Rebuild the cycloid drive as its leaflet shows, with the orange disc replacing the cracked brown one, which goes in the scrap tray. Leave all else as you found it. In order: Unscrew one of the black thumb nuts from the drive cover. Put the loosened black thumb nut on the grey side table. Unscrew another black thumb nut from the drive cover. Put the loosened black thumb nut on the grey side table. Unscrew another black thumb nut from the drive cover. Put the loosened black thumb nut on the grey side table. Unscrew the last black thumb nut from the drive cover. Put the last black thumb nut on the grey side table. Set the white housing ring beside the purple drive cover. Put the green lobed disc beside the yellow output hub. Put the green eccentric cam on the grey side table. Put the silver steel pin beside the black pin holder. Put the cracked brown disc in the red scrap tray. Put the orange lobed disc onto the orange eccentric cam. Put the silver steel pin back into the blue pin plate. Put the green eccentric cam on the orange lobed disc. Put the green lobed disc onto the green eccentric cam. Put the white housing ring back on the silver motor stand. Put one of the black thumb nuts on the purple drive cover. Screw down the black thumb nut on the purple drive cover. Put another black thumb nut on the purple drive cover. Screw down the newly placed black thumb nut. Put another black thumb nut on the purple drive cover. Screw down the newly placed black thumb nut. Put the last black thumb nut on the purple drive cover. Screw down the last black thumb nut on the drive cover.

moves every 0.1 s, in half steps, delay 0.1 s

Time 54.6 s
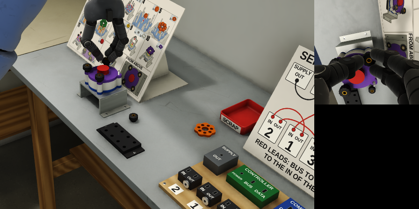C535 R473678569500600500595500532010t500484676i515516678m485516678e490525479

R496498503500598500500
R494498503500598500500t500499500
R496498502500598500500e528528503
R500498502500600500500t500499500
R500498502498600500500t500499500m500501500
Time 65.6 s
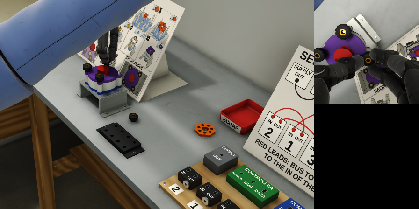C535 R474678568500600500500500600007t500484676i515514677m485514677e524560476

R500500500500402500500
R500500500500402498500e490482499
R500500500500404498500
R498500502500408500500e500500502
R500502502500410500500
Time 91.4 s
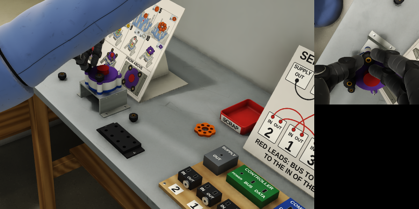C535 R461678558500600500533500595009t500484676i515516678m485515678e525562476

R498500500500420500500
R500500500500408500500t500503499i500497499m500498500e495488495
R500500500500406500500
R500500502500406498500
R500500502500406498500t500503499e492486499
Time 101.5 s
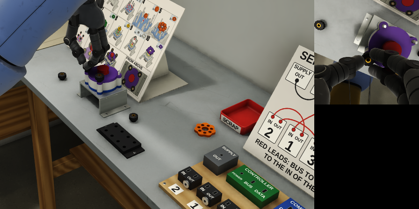C535 R461678559500600500591500459006t500485676i515514677m485514677e507537475

R496500498500404498500
R496502498500404500500e482484500
R496500498500402500500
R498500498500414500500
R498500498500452500500
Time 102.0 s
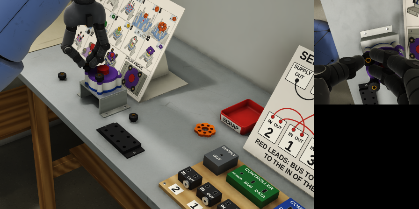C535 R461678559500600500588500548006t500485676i515514677m485514677e500531474

hold
R496502500500498500500
hold
hold
R496498500500504500500t500501500
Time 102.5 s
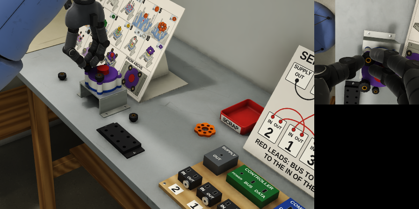C535 R461678558500600500575500566006t500485676i515514677m485514677e500530474

R496496500500512500500i500499500m500499500
R496496502500544500500t500499500i500501500m500501500e510508501
R496496502500578500500t500497500i500503500m500502500
R498498502500592500500e522520503
R498498502500594500500
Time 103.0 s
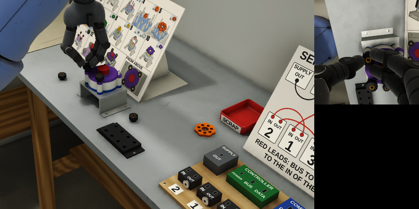C535 R461677559500600500592500539008t500484676i515515678m485515677e501532474

R498498502500596500500t500498500i500502500m500502500e522522501
R496498503500596500500
R498498504500598500500e522524503
R498498504500598500500t500499501
R500498502500598500500e522522501
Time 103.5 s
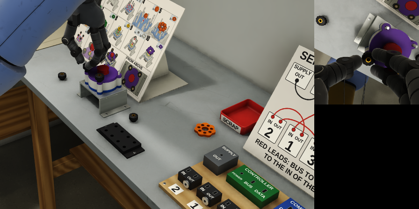C535 R461677559500600500587500451014t500481676i515518678m485518678e507537474

R500498502500598500500
R500498500500598500500e520522500
R500500500500598500500
R500498500500598500500e518524500
R498498500500598500500
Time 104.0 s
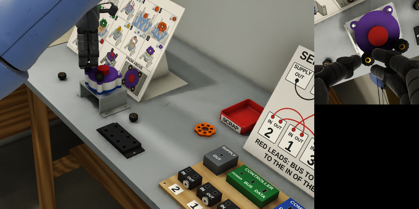C535 R461678560500600500512500401015t500480677i515518678m485518678e512543474

R498498500500596500500e518522500
R498498500500594500500
R500498498500594500500e516520500
R500498498500594500500
R498498498500594500500e516522500
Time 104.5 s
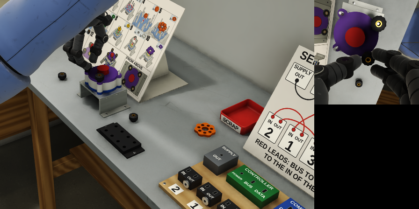C535 R462678559500600500429500430015t500480677i515518678m485518678e516548474

R498498498500594500500
R496498498500594500500e514520500
R496498498500594502500
R496498498500594502500e512520499
R498498498498594500500
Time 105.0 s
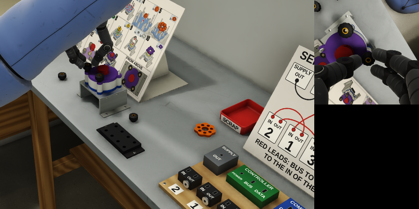C535 R462678559500600501401500512015t500480677i515518678m485518678e520553474

R496498498498594500500e512518503
R494498497500594500500
R494498497500594500500e512520499
R496498500500594500500
R496498500500594500500e510518501
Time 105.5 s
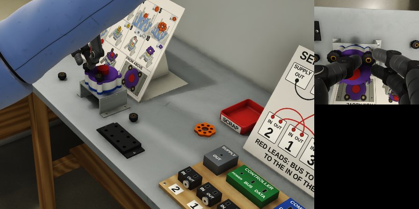C535 R462678558500600500447500585015t500480677i515518678m485518678e523558474

R494498499500594500500
R494498501500594500500e509518505
R494500501500580500500t500505500i500496501m500496501
R496500500500542500500
R496502500500508500500i500496500m500496500
